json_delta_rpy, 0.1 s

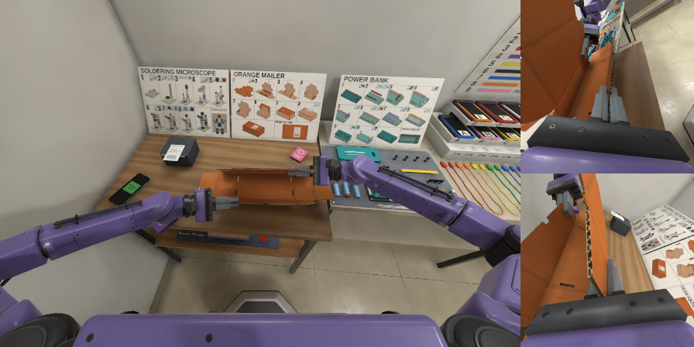R 529 -111 939, 24 92 -31, 79 0 61, 6. L 425 84 909, 25 -93 -27, -74 0 -67, 6. Base. Head 0 52. Camera 126 0 1436, 62 0 -78, 0 -100 0

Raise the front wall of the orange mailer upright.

{"right": {"position": {"x": -3.1, "y": -0.2, "z": -3.2}, "rotation": {"roll": -0.2, "pitch": -4.2, "yaw": 0.0}, "grip": 0.00}, "left": {"position": {"x": 0.1, "y": 0.0, "z": 0.0}, "rotation": {"roll": 0.0, "pitch": 0.3, "yaw": -0.2}, "grip": 0.00}}
